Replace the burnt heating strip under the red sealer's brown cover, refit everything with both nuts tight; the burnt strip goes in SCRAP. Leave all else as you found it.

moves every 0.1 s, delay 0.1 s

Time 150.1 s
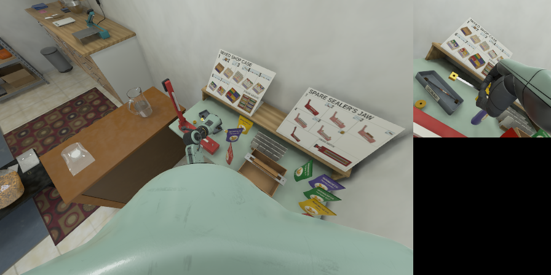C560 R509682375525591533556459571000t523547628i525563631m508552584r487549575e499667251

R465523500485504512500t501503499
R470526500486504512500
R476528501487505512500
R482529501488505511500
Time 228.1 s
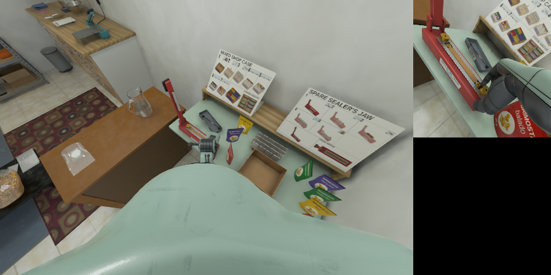C560 R509705352500600500530500596029t519525649i519593650m508553589r487548579e501667239

R511499509i500497500
Ri501494500
R500500500i501494500
hold
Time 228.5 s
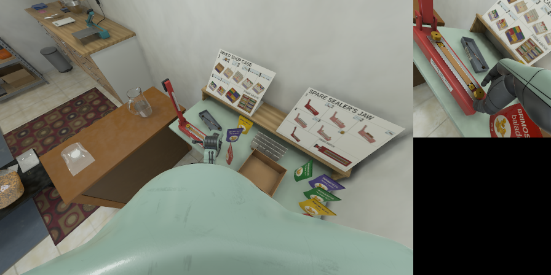C560 R512704355500600500530500595027t519525649i519589650m508553589r487548579e501667241

R500500500500498500500
R500500500500488500500
R500500500500477500500
R500500500500472500500
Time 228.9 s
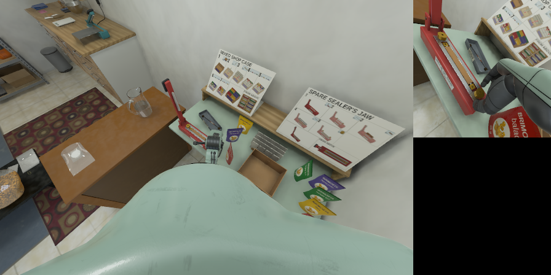C560 R512705355500600500512500599027t519525649i520588650m508553589r487548579e501667241

R500500500500471500500
R500500500500473500500
R501500501500479501500
R502501501500486501500
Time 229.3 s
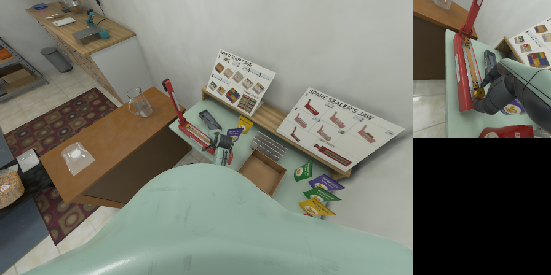C560 R512705355500600500472500596027t519525649i520588650m508553589r487548579e503667246

R501500500500493500500
hold
hold
hold
